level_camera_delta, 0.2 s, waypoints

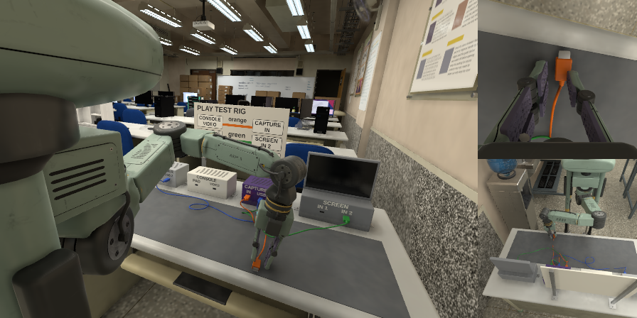R 80 406 482, -17 98 3, -97 -18 16, 24. Base. Camera 435, 1 28 96, 100 -5 0

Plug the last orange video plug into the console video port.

R500500500500503503500 B500500500
